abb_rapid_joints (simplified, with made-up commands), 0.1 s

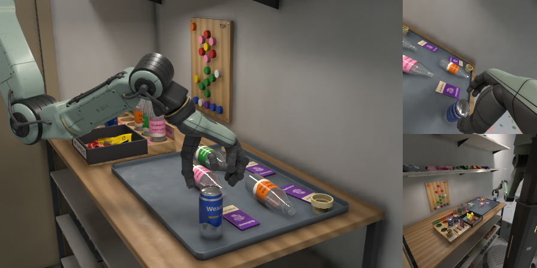R joints 22 17 101 24 -89 -37, 627 -121 146, 0 0 -100, 94 34 0, 68, tips 20 12 149, 31 99 150, 8 100 150, -13 48 79. Torso joints 693. Base. Camera 684 -979 523, -9 95 -31, 100 9 0
MoveAbsJ [22.4,17.1,100.8,24.0,-89.1,-36.7], v10, fine, tool0;
g_MoveTo 68.1;
Set_thumb [19.8,12.4,148.7];
Set_index [31.0,99.3,149.9];
Set_middle [8.1,99.8,150.0];
Set_ring [-13.4,48.5,79.2];
Set_torso [693.1];
Set_base [0.0,0.0,0.0];

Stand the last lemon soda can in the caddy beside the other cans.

MoveAbsJ [22.3,16.6,100.2,23.8,-88.0,-37.0], v30, fine, tool0;
g_MoveTo 68.2;
Set_thumb [19.8,12.1,148.7];
Set_index [30.9,99.2,149.9];
Set_middle [8.1,100.0,150.0];
Set_ring [-14.0,48.8,78.5];
Set_base [-0.1,0.0,0.0];
